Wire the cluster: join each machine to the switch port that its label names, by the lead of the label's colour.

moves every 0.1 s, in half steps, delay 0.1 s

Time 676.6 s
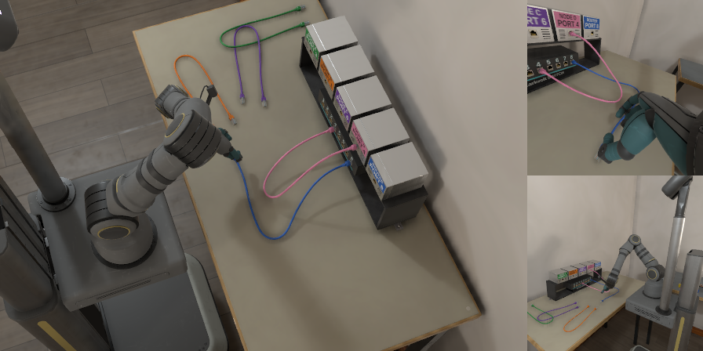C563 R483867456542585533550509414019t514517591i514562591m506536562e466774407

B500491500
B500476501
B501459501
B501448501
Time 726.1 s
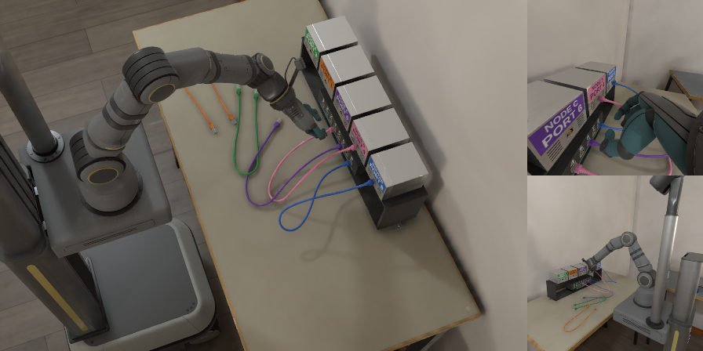C563 R535844459563575519532498405011t514522591i514556592m505536562e443764436

R444448533488460489500
R420472549489444491500
R404492561492434497500
R404502561497432505500
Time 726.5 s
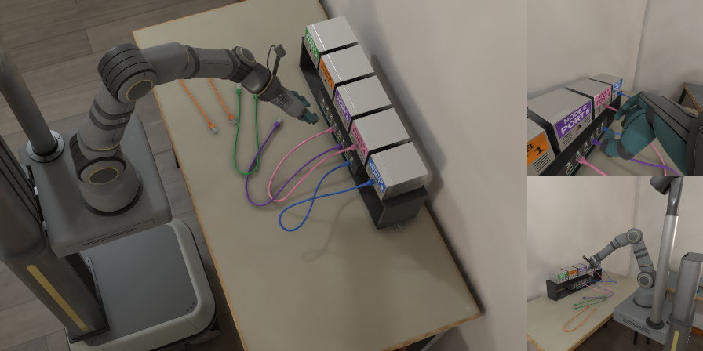C563 R524836465561574530554490417011t514522591i514556592m505536562e429758432

R418524549501438513500
R437550537502448517500
R460586522502464514500
R478610511502478511500
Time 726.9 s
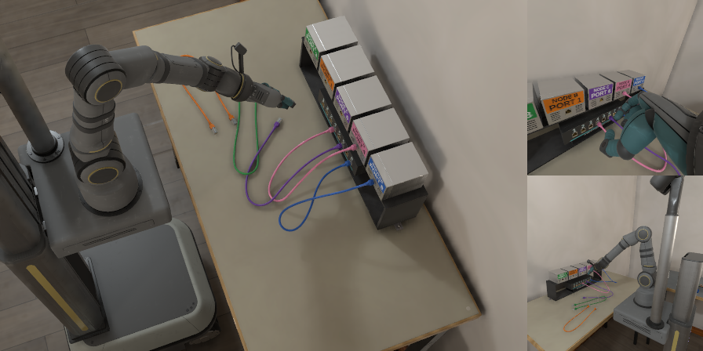C563 R510841475542577548580494441011t514522591i514556592m505536562e423756430

R488626505502486509500
R491626502501490507500
R494618502501492504500
R494602502501492504500
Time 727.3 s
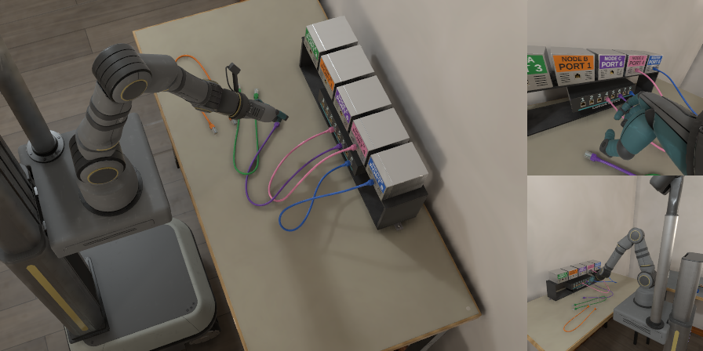C563 R507862476533579552586498448011t514522591i514556592m505536562e440762435

R496580501
R497558500500496503500
R499532498
hold
